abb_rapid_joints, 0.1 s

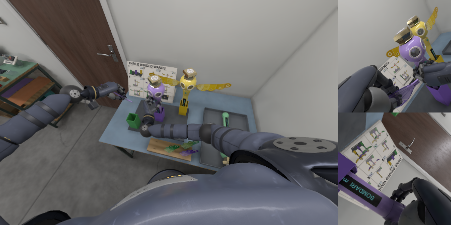R joints 33 7 -77 75 -56 -84 11, 582 -71 247, 59 -81 -1, 81 59 -1, 37, tips 14 19 124, 23 70 125, 6 73 125, -10 43 56, -22 42 51. L joints 62 49 -75 93 101 -31 -31, 584 111 332, 15 -34 -93, -51 78 -36, 0, tips 16 -40 124, 22 -51 126, 4 -49 124, -12 -46 121, -27 -49 109. Torso joints 873. Base. Head -16 57. Camera 117 -19 811, 52 -15 -84, -28 -96 0
T_ROB_R: MoveAbsJ [33.5,7.4,-77.4,75.4,-55.7,-84.1,11.1], vmax, fine, tool0;
T_ROB_R: g_MoveTo 36.9;
T_ROB_R: Set_thumb [13.6,19.3,124.1];
T_ROB_R: Set_index [22.9,69.7,125.0];
T_ROB_R: Set_middle [5.6,72.8,125.3];
T_ROB_R: Set_ring [-10.3,42.9,56.1];
T_ROB_R: Set_little [-21.9,41.8,50.7];
T_ROB_L: MoveAbsJ [61.9,48.9,-74.5,93.4,100.9,-31.2,-31.1], vmax, fine, tool0;
T_ROB_L: g_MoveTo 0.0;
T_ROB_L: Set_thumb [16.0,-39.9,123.7];
T_ROB_L: Set_index [21.7,-50.5,125.7];
T_ROB_L: Set_middle [4.0,-48.6,124.4];
T_ROB_L: Set_ring [-11.7,-46.1,121.2];
T_ROB_L: Set_little [-27.3,-49.2,109.3];
Set_torso [872.6];
Set_base [0.0,0.0,0.0];
Set_head [-16.0,57.0];

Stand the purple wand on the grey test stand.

T_ROB_R: MoveAbsJ [33.5,7.4,-77.4,75.4,-55.5,-84.1,10.9], vmax, fine, tool0;
T_ROB_R: g_MoveTo 22.2;
T_ROB_R: Set_thumb [14.6,38.8,119.6];
T_ROB_R: Set_index [22.4,60.2,122.5];
T_ROB_R: Set_middle [5.5,61.8,122.3];
T_ROB_R: Set_ring [-10.4,43.2,56.0];
T_ROB_R: Set_little [-21.5,41.8,50.7];
T_ROB_L: g_MoveTo 0.2;
T_ROB_L: Set_thumb [18.1,-73.7,104.8];
T_ROB_L: Set_index [18.3,-27.2,113.7];
T_ROB_L: Set_middle [4.6,-44.6,122.4];
T_ROB_L: Set_ring [-11.3,-42.1,118.7];
T_ROB_L: Set_little [-27.4,-49.5,109.3];
Set_base [-0.1,0.0,0.0];
